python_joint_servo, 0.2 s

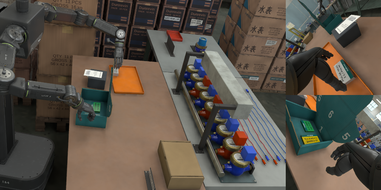R joints 58 78 -72 101 92 -42 -19, 499 -351 967, 0 0 -100, 81 59 0, 30, tips 12 18 104, 17 61 105, 3 61 105, -10 61 103, -24 63 92. L joints 68 52 -81 54 123 -71 -90, 557 353 918, 0 -1 -100, -18 98 -1, 81, tips 13 12 102, 18 -89 104, 3 -92 104, -10 -91 101, -23 -87 86. Torso joints 791. Base. Camera 713 -1677 2053, 3 83 -55, 98 8 18
right.servo_j([1.013, 1.358, -1.259, 1.766, 1.608, -0.735, -0.326])
right.gripper.move(0.030)
right.move_thumb(0.012, 0.018, 0.104)
right.move_index(0.017, 0.061, 0.105)
right.move_middle(0.003, 0.061, 0.105)
right.move_ring(-0.010, 0.061, 0.103)
right.move_little(-0.024, 0.063, 0.092)
left.servo_j([1.179, 0.900, -1.411, 0.939, 2.144, -1.237, -1.568])
left.gripper.move(0.081)
left.move_thumb(0.013, 0.012, 0.102)
left.move_index(0.018, -0.089, 0.104)
left.move_middle(0.003, -0.092, 0.104)
left.move_ring(-0.010, -0.091, 0.101)
left.move_little(-0.023, -0.087, 0.086)
torso.move(0.791)
base.move(0.000, 0.000, 0.000)

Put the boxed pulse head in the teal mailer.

right.move_thumb(0.013, 0.018, 0.104)
right.move_index(0.017, 0.061, 0.106)
right.move_middle(0.004, 0.061, 0.105)
right.move_ring(-0.010, 0.061, 0.102)
right.move_little(-0.023, 0.063, 0.092)
left.servo_j([1.131, 0.856, -1.400, 0.857, 2.151, -1.222, -1.630])
left.move_thumb(0.013, 0.013, 0.102)
left.move_index(0.018, -0.092, 0.102)
left.move_middle(0.003, -0.092, 0.103)
left.move_ring(-0.010, -0.092, 0.101)
left.move_little(-0.023, -0.090, 0.084)
